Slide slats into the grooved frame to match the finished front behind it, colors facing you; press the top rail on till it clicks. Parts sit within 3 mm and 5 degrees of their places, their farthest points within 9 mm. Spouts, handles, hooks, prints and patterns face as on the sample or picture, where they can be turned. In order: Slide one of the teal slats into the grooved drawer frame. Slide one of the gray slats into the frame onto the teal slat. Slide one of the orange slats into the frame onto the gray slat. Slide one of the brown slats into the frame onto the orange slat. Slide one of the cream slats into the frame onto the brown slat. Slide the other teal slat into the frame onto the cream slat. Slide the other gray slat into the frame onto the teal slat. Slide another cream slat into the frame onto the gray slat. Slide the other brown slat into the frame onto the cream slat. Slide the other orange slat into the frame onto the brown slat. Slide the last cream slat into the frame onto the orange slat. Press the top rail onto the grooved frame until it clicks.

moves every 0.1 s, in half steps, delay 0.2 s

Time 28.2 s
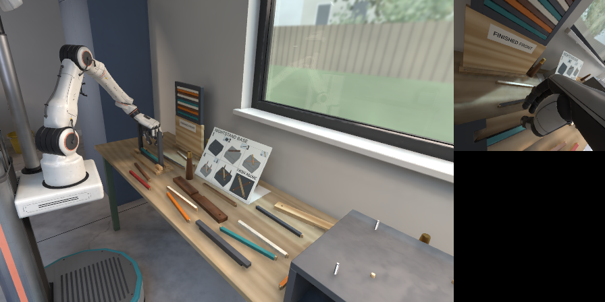C523 R391642617504600501600496496016t521548677i534585678m509585678r486557594l470556584e342517529

R519494501503536502500
R519494501502536504500
R517496500502536504500
R517496500501538503500
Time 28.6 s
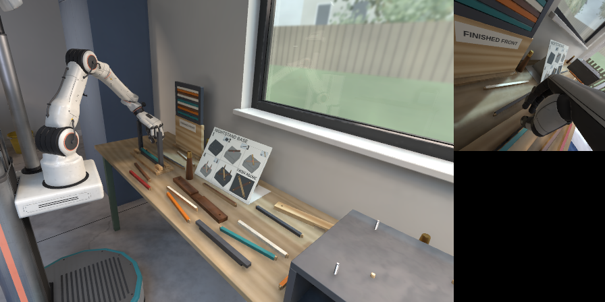C523 R395641618502600503595499468016t521548677i534585678m509585678r486557594l470555584e344521535

R517498500501538503500
R520498499503536502500
R518500498505536503500
R518500498502536504500
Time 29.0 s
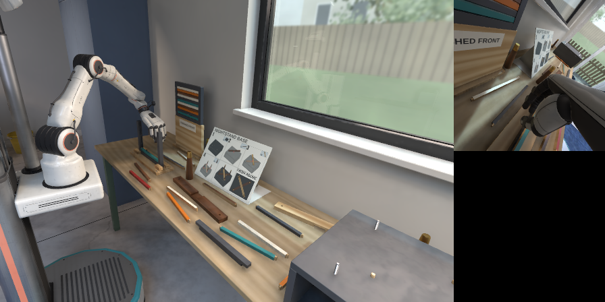C523 R399640618501600504582501442016t521548677i534585678m509585678r486557594l470555584e347526541

R518502498502536504500
R516504498503536502500
R517502497503538502500
R517502497502536504500
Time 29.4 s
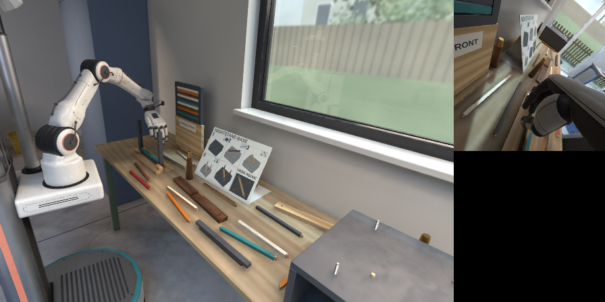C523 R402641619500600506562505422016t521548677i534585678m509585678r486557594l470555584e351532546

R517504497502536504500
R518506495503536502500
R518504495503536502500
R516504494503536502500
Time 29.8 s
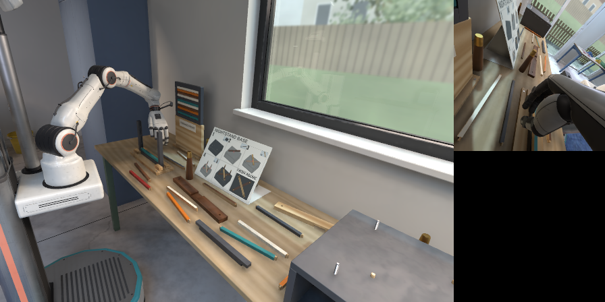C523 R406642619500600508537507408016t521548677i534585678m509585678r486557594l470555584e357538551

R515506496503536502500
R516506494503536502500
R514506493503538502500
R514506493503538502500
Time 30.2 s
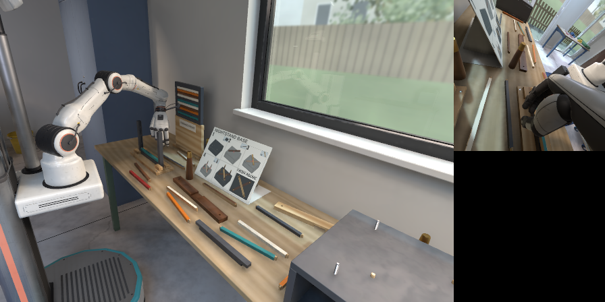C523 R410643618501600510510509401016t521548677i534585678m509585678r486557594l470555584e362544553

R514508493503536502500
R514508493503536502500
R513508492502536501500
R513506492502538501500
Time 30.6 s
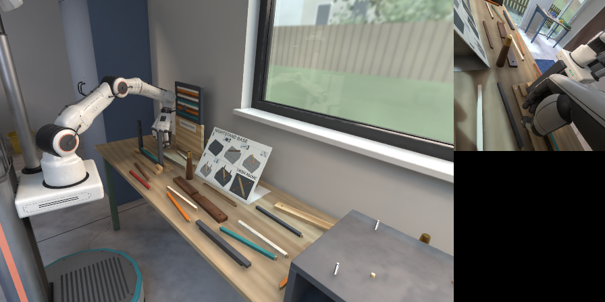C523 R413645617503599511481511402016t521548677i534585678m509585678r486557594l470555584e368549554

R513508492502538501500
R514508490502536501500
R514510490502536501500
R517512490503536499500
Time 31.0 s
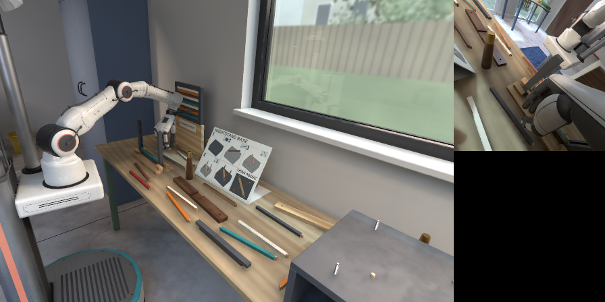C523 R416647616506599510454511412016t521548677i534585678m509585678r486557594l470555584e373554554

R519514489503530499500
R521514487502524501500
R518512488502516501500
R515510488503510499500
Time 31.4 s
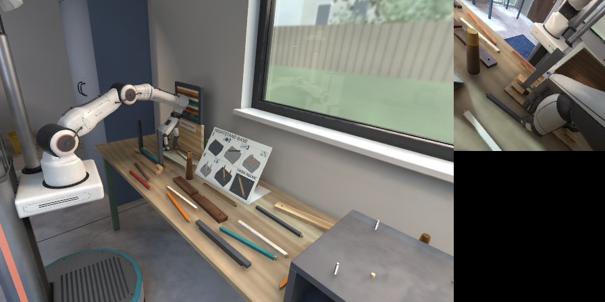C523 R420650614508599509434512426016t521548677i534585678m509585678r486557594l470555584e378557553

R508504491
R503500495500500500500
hold
hold
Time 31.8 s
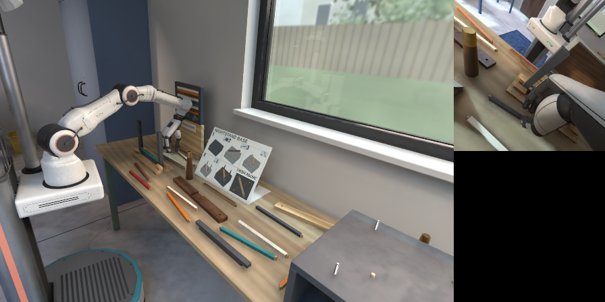C523 R423653613509599509429512431016t521548677i534585678m509585678r486557594l470555584e381558552

R499504497
R498512496
R496528492500502500500
R495540489500504500500
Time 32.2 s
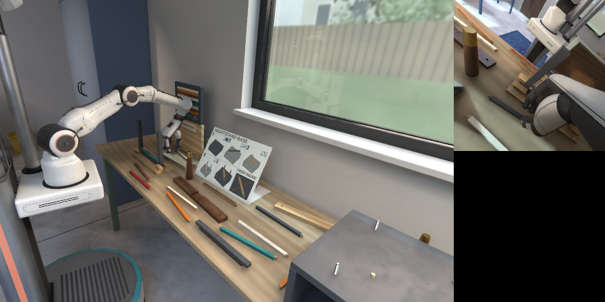C523 R423653613509599508429512431016t521548677i534585678m509585678r486557594l470555584e381558552

R498542489
R500536493
R499526497
R499516497
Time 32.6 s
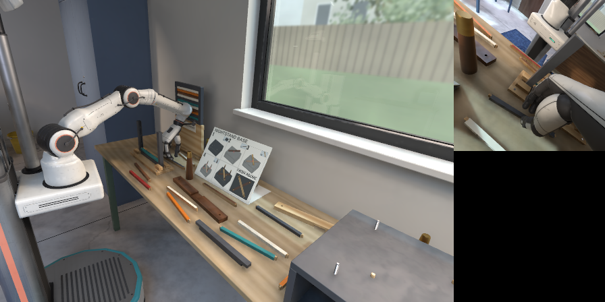C523 R422662611509599508428512432016t521548677i534585678m509585678r486557594l470555584e381560552

R499508497
R499506497
R500504500
R500502500
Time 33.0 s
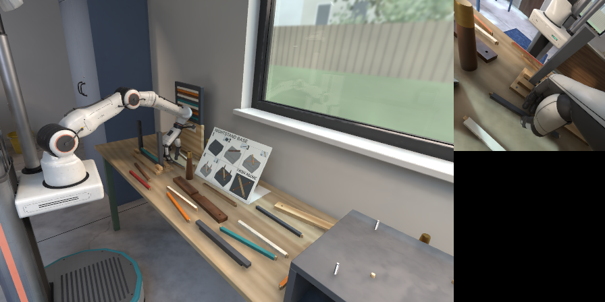C523 R422666611509599508428512432016t521548677i534585678m509585678r486557594l470555584e382562553

R501502498
R501504498
R501504498
R499502497
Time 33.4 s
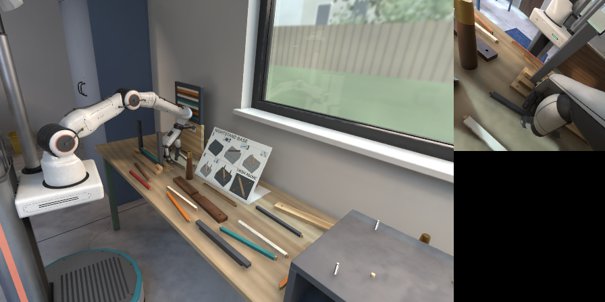C523 R423667611509599508428512432016t521548677i534585678m509585678r486557594l470555584e382563553

R499502497
R499502497
R499504497
R499504497m500501500
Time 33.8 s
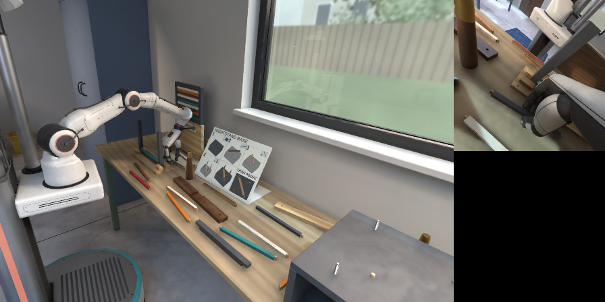C523 R423668612509599508428512432016t521548677i534585678m509585678r486557594l470555584e382564554

Rm500502501
hold
Rm500504501
hold
Rt500503500i500498500m500500501
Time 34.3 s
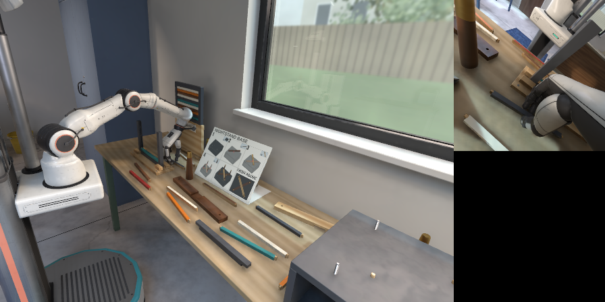C523 R423669612508599508428511432015t521548677i534585678m509583677r486557594l470555584e382564554

R498504496t500505500i500496500m500498501
R498508496t500505500i500495500m500497501
Rt501506498i499498499m500499499r500500499
R498504496t502519493i498494497m500494497r500500496l500501497
Rt503530488i498489495m499490494l501500496
